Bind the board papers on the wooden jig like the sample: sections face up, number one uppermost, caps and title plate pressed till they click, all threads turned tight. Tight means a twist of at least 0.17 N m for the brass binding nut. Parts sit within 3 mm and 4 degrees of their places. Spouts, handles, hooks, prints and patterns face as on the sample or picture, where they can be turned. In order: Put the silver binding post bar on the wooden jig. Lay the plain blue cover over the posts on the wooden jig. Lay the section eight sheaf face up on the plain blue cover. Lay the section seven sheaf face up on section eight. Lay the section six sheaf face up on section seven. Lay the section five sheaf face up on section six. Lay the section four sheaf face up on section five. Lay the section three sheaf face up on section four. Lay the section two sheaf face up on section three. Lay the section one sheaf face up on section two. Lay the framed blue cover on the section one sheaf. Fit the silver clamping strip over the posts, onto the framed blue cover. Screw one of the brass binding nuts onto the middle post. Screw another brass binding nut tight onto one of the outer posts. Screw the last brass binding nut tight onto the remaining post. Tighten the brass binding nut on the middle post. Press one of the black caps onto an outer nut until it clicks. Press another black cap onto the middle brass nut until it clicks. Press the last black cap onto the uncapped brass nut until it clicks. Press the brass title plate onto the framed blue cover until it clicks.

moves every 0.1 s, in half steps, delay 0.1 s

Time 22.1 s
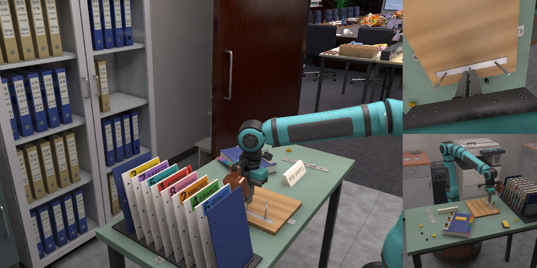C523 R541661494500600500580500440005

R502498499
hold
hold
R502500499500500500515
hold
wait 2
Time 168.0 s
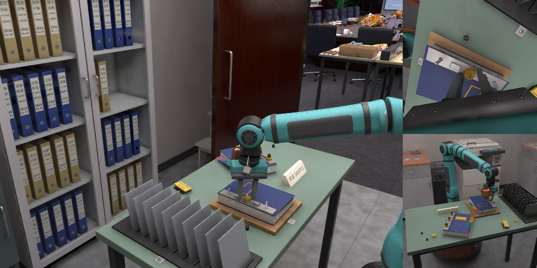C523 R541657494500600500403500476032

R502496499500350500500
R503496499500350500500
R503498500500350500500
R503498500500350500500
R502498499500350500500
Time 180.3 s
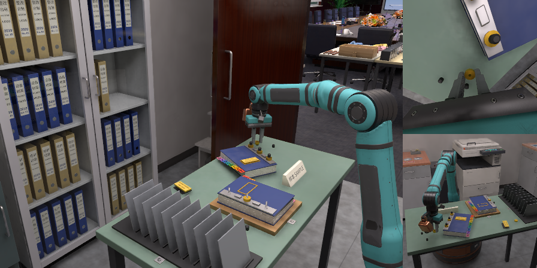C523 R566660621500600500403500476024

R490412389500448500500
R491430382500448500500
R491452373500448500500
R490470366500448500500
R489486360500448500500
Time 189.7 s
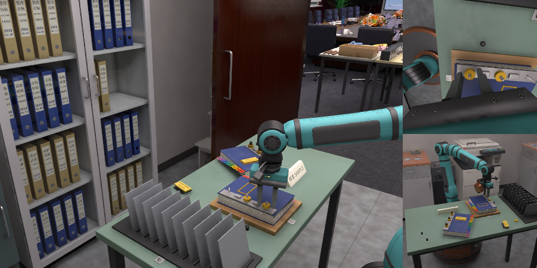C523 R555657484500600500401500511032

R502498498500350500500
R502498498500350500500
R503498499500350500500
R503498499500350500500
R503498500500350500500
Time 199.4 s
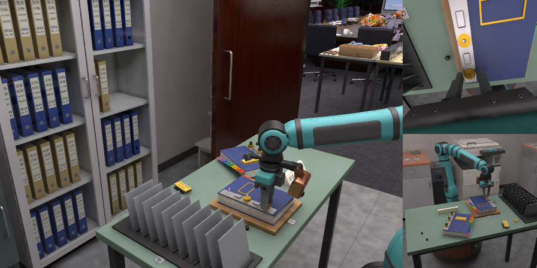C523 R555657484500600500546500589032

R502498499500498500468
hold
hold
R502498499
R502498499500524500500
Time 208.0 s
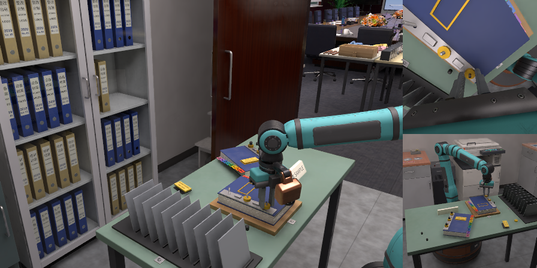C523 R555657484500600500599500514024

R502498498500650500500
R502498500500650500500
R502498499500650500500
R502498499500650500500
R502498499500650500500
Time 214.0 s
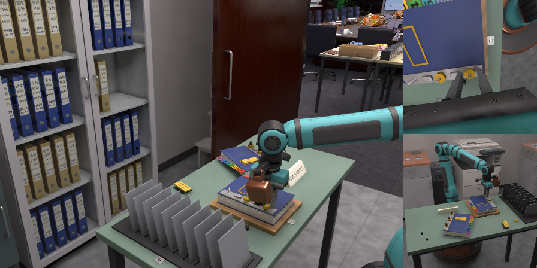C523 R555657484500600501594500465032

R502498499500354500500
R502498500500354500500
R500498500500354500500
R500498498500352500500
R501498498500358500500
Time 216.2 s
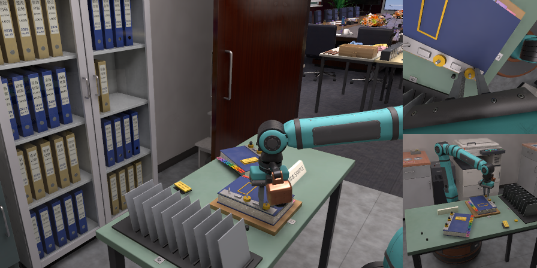C523 R555657484501600500599499485024

R502498499500652500500
R502498499500652500500
R502498499500652500500
R501498498502652501500
R501498498502654501500
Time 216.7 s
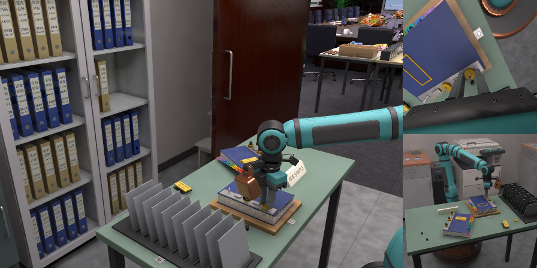C523 R555657484501600499537499407024

R502498499502654501500
R502498498502654500500
R502498500500652500500
R502498499500652500500
R502498499500652500500
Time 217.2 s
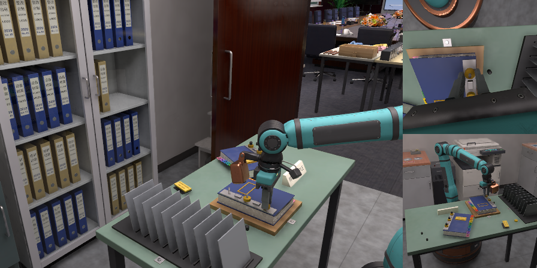C523 R555657484500600499439499421023

R501498499501654499500
R503498499501654498500
R502498501501654498500
R502498500500652500500
R502498500500652500500
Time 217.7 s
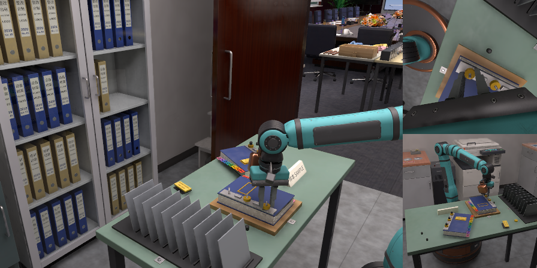C523 R555657484499600500401500513025

R502498500500652500500
R502498499500648500500
R502500499499612498500
R501500498498566499500
hold
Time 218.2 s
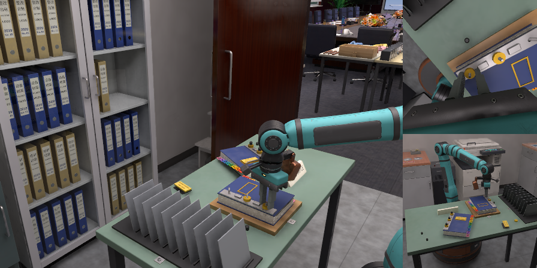C523 R555657484499600500452499588024

R501498498500510500500
hold
hold
hold
R503498499500502500510
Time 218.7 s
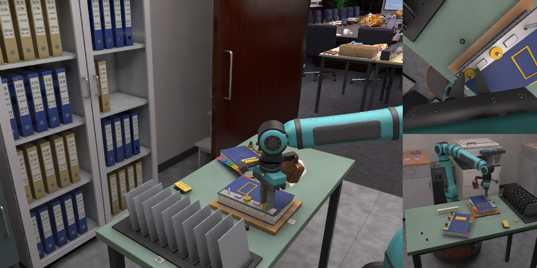C523 R555657484500600500458500591024

R503498499500502500508
hold
hold
R500488500
R498464499500498500500
R490448502500490500500
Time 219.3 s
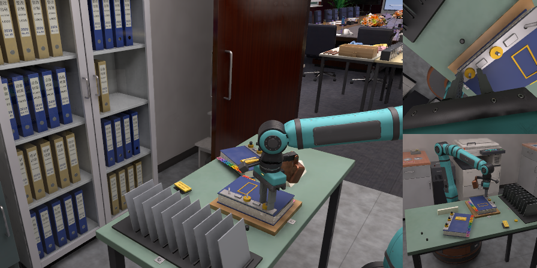C523 R555656484500600500459500591032

R474450508500476500500
R456466515500462500503
R444482519500454500500
R441490519500450500500
R441496520501448503500
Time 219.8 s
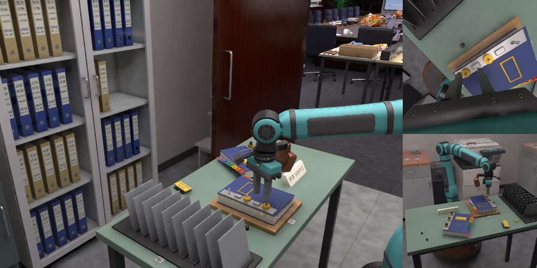C523 R548649486500600500442500581035

R441498520500448503500
R440504522501448501500
R440506519500448500500
R440510519500448500500
R441510520500450500500
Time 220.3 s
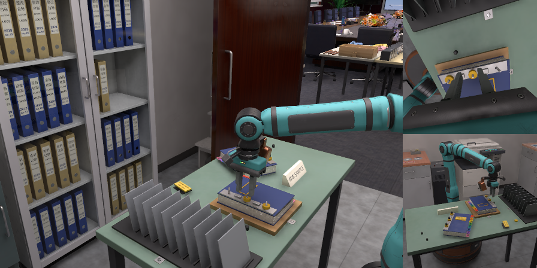C523 R536650490500600500417500555035

R440510521501450502500
R441512522501450502500
R441512519501448502500
R442512521500448500500
R441510520500448500500
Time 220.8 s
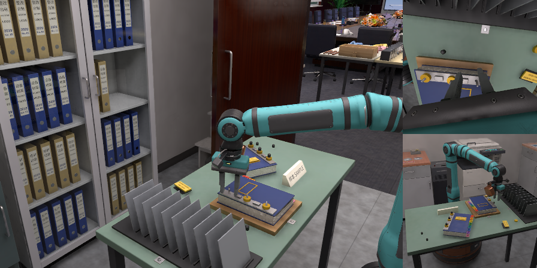C523 R524652494500600500403500523035

R441510520500450500500
R442512519500450502500
R441510521500450502500
R442512521500448502500
R442510521500448500500
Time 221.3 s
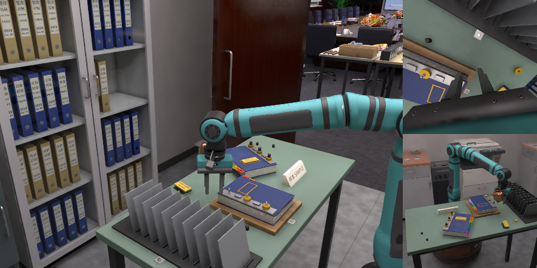C523 R511655498500600500401500488035

R442512521500448500500
R442510521500450500500
R441510521499450502500
R443510521499450502500
R441510521499448502500
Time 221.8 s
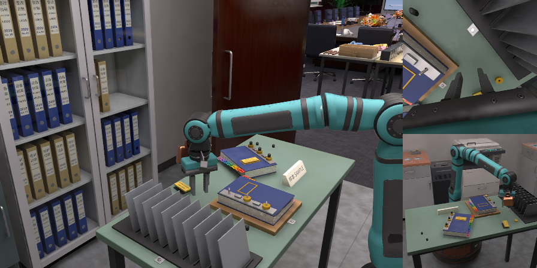C523 R499657503500600499411500454035

R441510520500448500500
R441510521500448500500
R441510521500450500500
R442510520501450501500
R442508520500450503500
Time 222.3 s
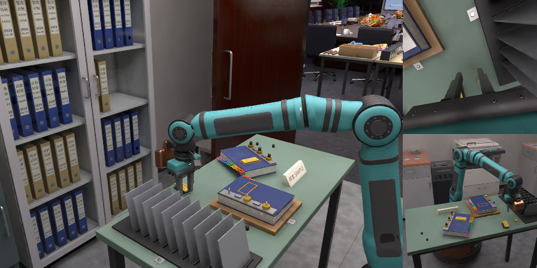C523 R487660507501600499433500426035

R442508521500450503500
R447506519500454500500
R457504515500462500500
R470502512500474500500
R485498505
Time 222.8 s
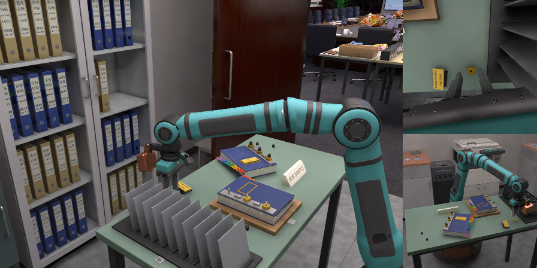C523 R476662511501600500459500409035

hold
R500498500500498500500
hold
hold
R504518500501500502500
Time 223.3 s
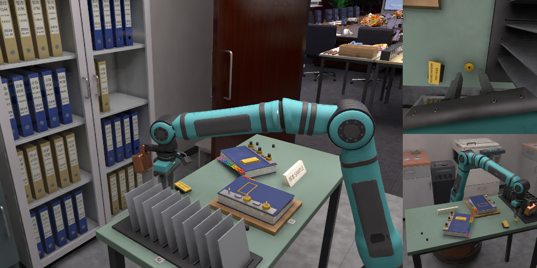C523 R475662511501600500463500407035

R506538500
R506554500
R504552500
R503536501
hold
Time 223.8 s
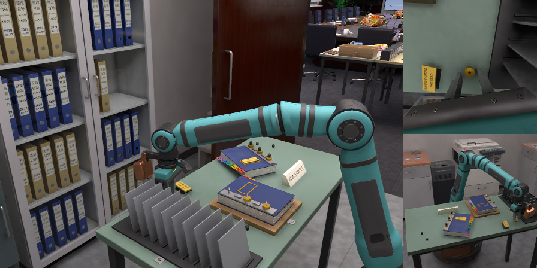C523 R475671511500600500463500407035

hold
R504498499500500500465
hold
hold
hold
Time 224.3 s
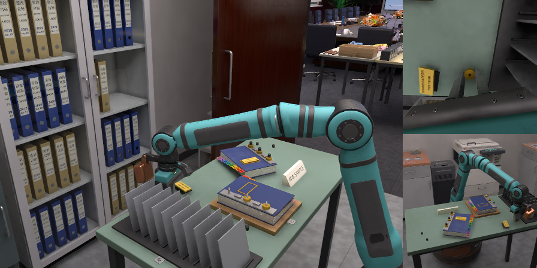C523 R475672511500600500463500407024

R502492499
R502472499500498500500
R504446500500494500500
R513428499501482502500
R523420498501468502500
R528426496500456500500
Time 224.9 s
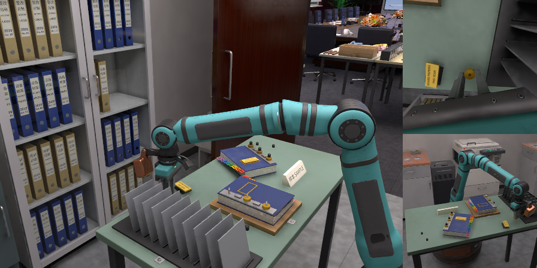C523 R476663511500600500470500405024

R530432497500450500500
R532440496500450500500
R538444496500450500500
R544452494500450500500
R548458493500448500500
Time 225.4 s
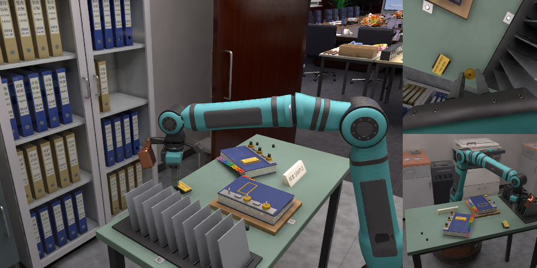C523 R483651510500600500504500400024

R554466492500448500500
R559474493500448500500
R562478494500450500500
R564480492500450500500
R564480492498450499500
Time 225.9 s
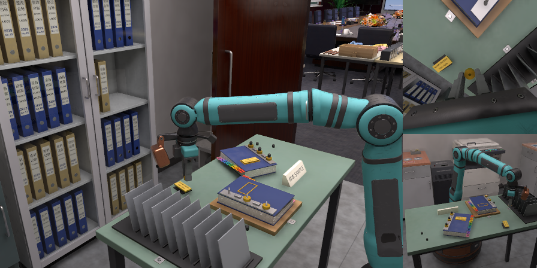C523 R494646509500600500539500408024

R565482490498448499500
R567482491500448500500
R566482491500448500500
R567480491500450500500
R566482492500450500500
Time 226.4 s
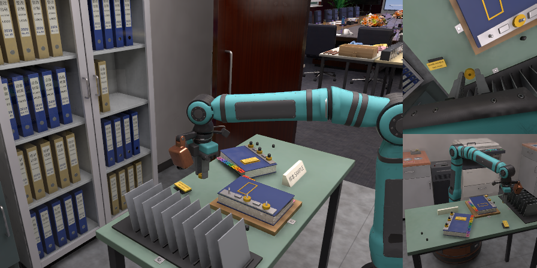C523 R506643507500600500569500427024

R566482491501448499500
R565484491501448499500
R565490492500448500500
R562500491500450500500
R560510492500450500500
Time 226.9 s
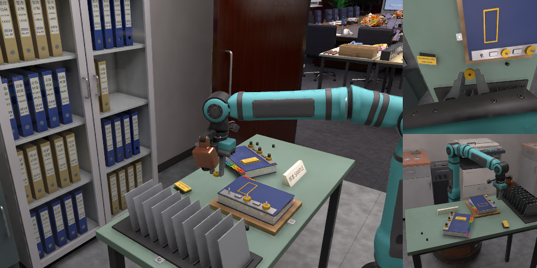C523 R518641506500600500590500456024

R556520492500452500500
R545532494499462498500
R532540496499474498500
R518532497
R508518500500494500500
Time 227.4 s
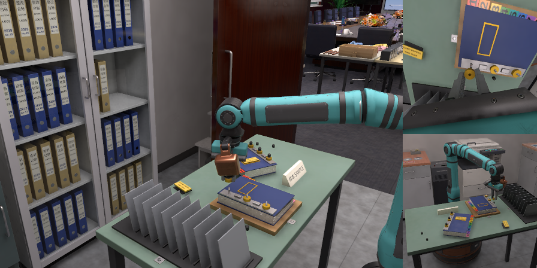C523 R526648505501600500598499479024

R504504499
hold
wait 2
R502506500
R502514500
R502520500
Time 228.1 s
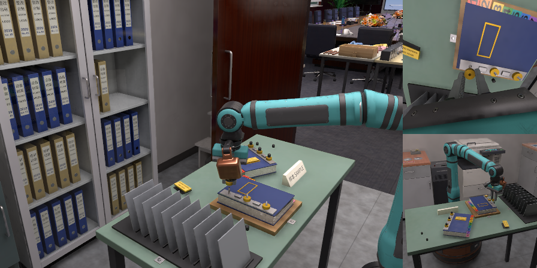C523 R527649504500600500598500480024

R504520499
hold
R504506499
R502500500
hold
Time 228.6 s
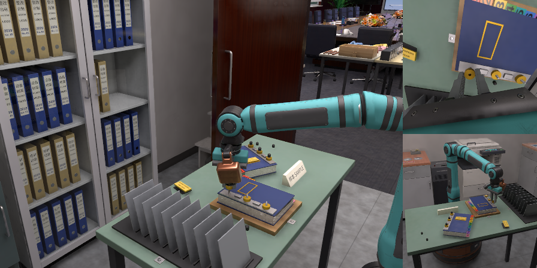C523 R527652504500600500598500480024

hold
hold
hold
hold
R504496501
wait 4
R502506500
R502516500
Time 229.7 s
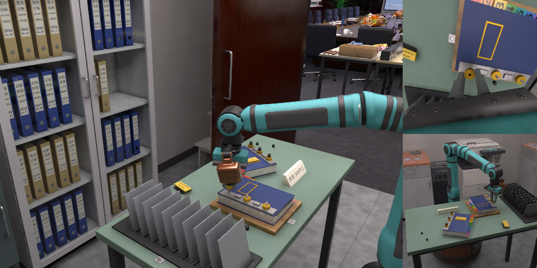C523 R527652505500600500598500480024

R502524500
R502524500500506502500
R504516499500546502500
R504506499500590500500
R502500499500628500500
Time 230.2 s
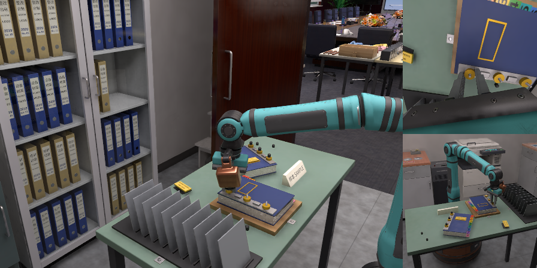C523 R527657505500600500595500469024

R502498499500644500500
R503498501500650500500
R503498500500650500500
R503498499500652500500
R503498499500652500500
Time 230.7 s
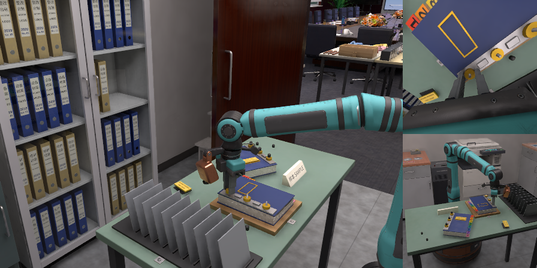C523 R527657505500600500528500404024

R504498499500652500500
R504498500500650500500
R504498499500650500500
R504498498500652500500
R503498498500652500500
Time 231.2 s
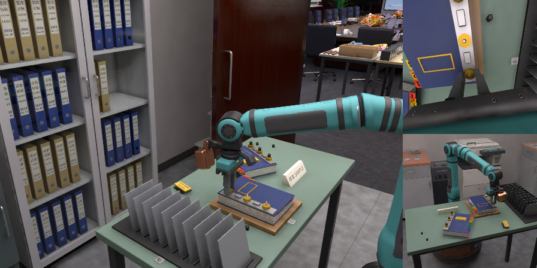C523 R527657505500600500432500427024

R504498498500652500500
R503498499500652500500
R502498499500652500500
R502498498500652500500
R502498498500650500500
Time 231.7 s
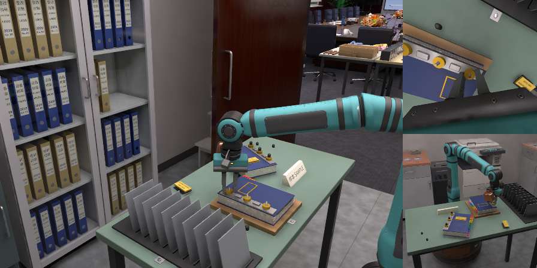C523 R527657505500600500403500522024

R502498499500650500500
R502498499500650500500
R501498499499652501500
R503498500499644502500
R503498499499606502500
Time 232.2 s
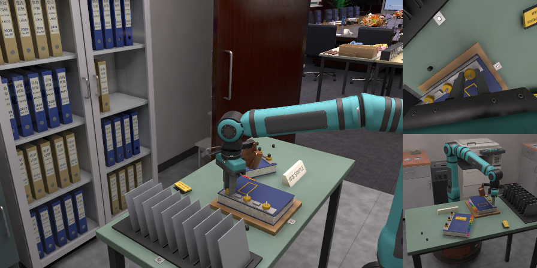C523 R527657505500600500469500595024

R502498498500560500500
hold
hold
hold
hold
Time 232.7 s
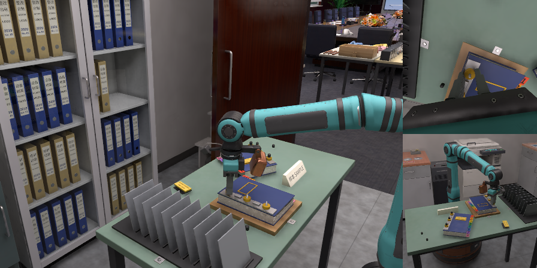C523 R527657505500600500505500600024

R502498500500500500510
R502498500500500500508
hold
hold
R502498500500476500500
R502498500500432500500
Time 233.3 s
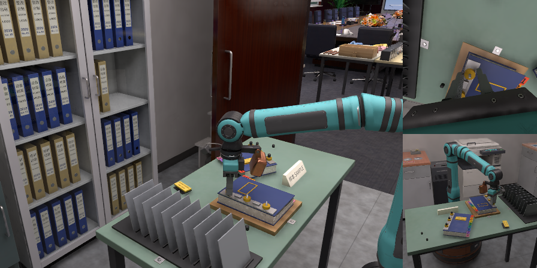C523 R527657505500600500503500600032

R502496498500390500500
R502496498500364500500
R502496498500354500500
R503498499500350500500
R503498500500350500500
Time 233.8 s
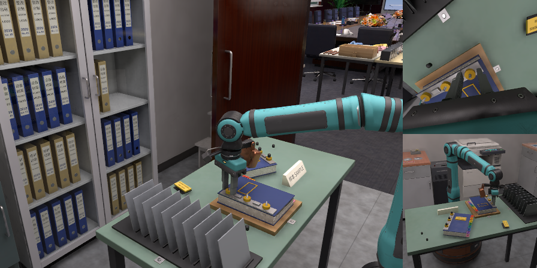C523 R527657505500600500427500568032

R503498500500350500500
R503496501500350500500
R503496501500350500500
R504496499500350502500
R504498498500350502500
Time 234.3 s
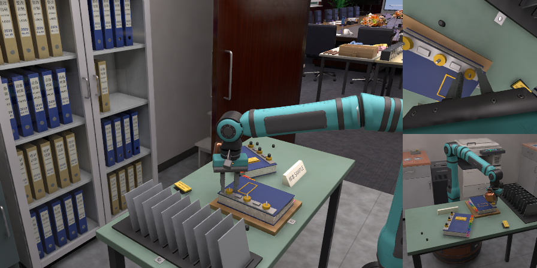C523 R527657505501600500404501472032

R502498499499350502500
R503498499500350500500
R502498501500350500500
R503498500500350500500
R503496501500350500500
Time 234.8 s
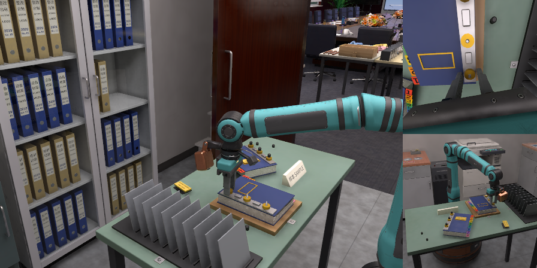C523 R527657505500600500474500403032

R502496499500350500500
R502496500500350500500
R502498498498350500500
R503498499498350499500
R503498499500350500500
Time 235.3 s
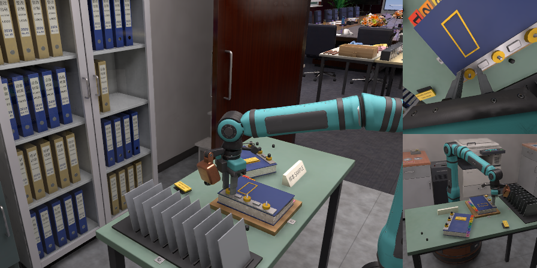C523 R527657504500600500569500428032

R503498500500350500500
R503498501500350500500
R502498499500350500500
R502498500500350500500
R502496500500350500500
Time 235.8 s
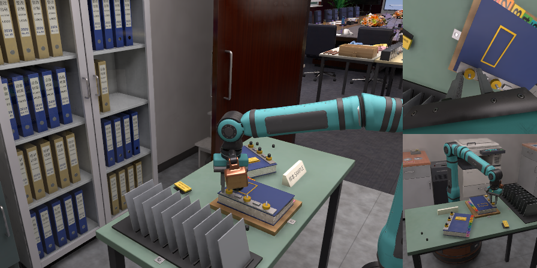C523 R527657505500600500597500522032

R502496500500350500500
R502496501500374500500
R503498500500418500500
hold
hold
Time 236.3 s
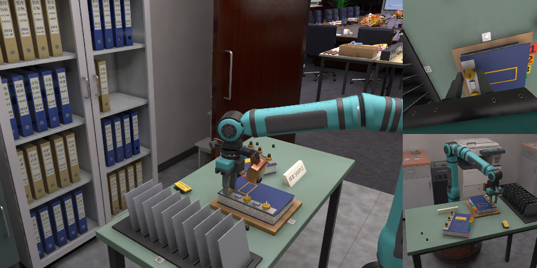C523 R527657505500600500555500584032

R502498499500498500468
hold
hold
hold
R502498499500526500500
R502498499500568500500
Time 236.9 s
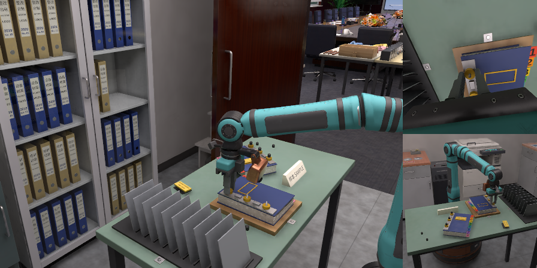C523 R527657505500600500554500584024

R502498499500612500500
R503498500500636500500
R503498500500646500500
R503498499500648500500
R502498501500650500500
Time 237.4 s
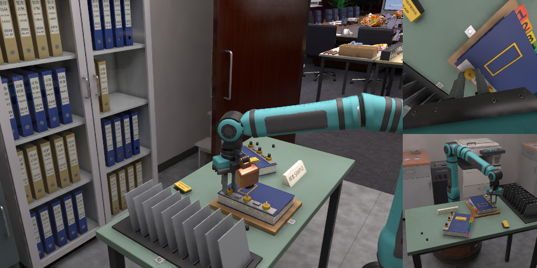C523 R527657505500600500597500522024

R502498500500650500500
R502498500500650500500
R502498499500650500500
R503498501500650500500
R503498500500650500500
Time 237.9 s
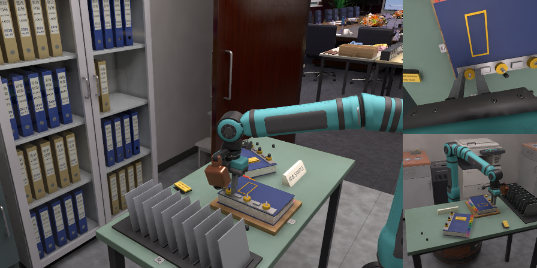C523 R527657505500600500570500428024

R503498500500650500500
R503498499500650500500
R504498499500650500500
R504498498500650500500
R504498499500650500500
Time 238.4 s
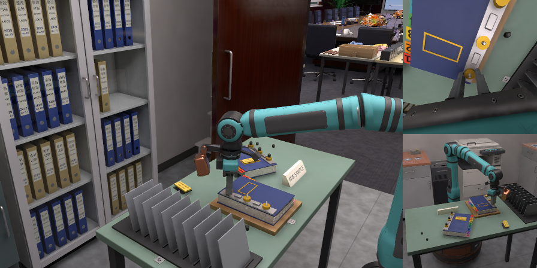C523 R527657505500600500474500403024

R504498499500650500500
R503498498500650500500
R504498499500650500500
R504498498500650500500
R503498499500650500500
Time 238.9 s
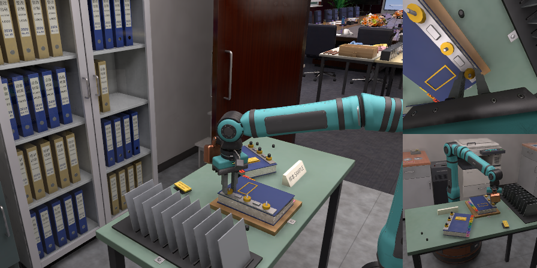C523 R527657505500600500404500472024

R502498498500650500500
R502498498498650500500
R501498498498650500500
R502498499498650501500
R502498499500650500500
